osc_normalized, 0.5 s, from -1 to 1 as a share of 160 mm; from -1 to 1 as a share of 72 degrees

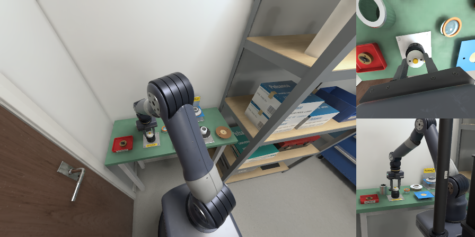R 503 181 77, 0 0 -100, 6 -100 0, 43. Base. Camera 18 132 692, 66 -19 -72, -28 -96 0

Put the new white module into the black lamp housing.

[0.007, -0.002, -0.019, 0.000, 0.000, 0.000, 0.37, 0.000, 0.000, 0.000]
